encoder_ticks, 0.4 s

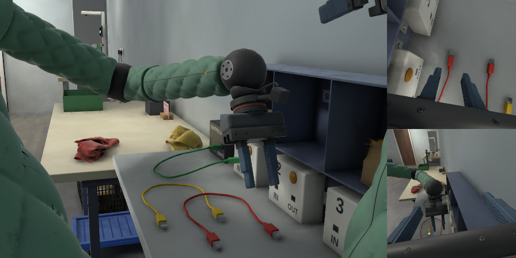R joints 18 29 20 128 -78 84 -38, 603 -312 374, 34 93 -16, 93 -31 20, 110. L joints 63 28 -78 116 -105 73 -17, 597 -119 85, -8 -44 -89, -99 17 0, 37. Torso joints 729. Camera 175 -656 327, 46 86 -22, 89 -46 1
2250,2381,2271,3508,1163,3008,1612,110,2762,2365,1166,3366,853,2884,1855,37,729

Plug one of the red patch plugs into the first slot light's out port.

2250,2381,2271,3509,1162,3007,1612,110,2731,2335,1139,3334,796,2857,1873,34,729
